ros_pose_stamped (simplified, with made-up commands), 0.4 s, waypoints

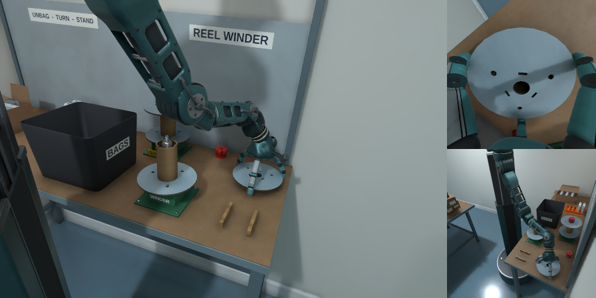R 536 151 17, 0 0 -100, -96 28 0, 148, tips 0 -92 147, 81 46 147, -81 47 147. Base. Camera 64 -456 514, 42 78 -46, 89 -44 8
pose: {position: {x: 0.5359, y: 0.1512, z: 0.0170}, orientation: {x: -0.599, y: 0.800, z: -0.002, w: 0.002}}
gripper: {position: 0.1478}
thumb: {thumb_x: 0.0000, thumb_y: -0.0923, thumb_z: 0.1475}
index: {index_x: 0.0805, index_y: 0.0465, index_z: 0.1469}
middle: {middle_x: -0.0807, middle_y: 0.0466, middle_z: 0.1468}
base: {forward: 0.0000, left: 0.0000, turn_left: 0.000}

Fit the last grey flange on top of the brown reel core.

pose: {position: {x: 0.5208, y: 0.1547, z: 0.0643}, orientation: {x: -0.612, y: 0.791, z: -0.001, w: 0.001}}
thumb: {thumb_x: 0.0000, thumb_y: -0.0722, thumb_z: 0.1535}
index: {index_x: 0.0496, index_y: 0.0291, index_z: 0.1565}
middle: {middle_x: -0.0498, middle_y: 0.0292, middle_z: 0.1563}
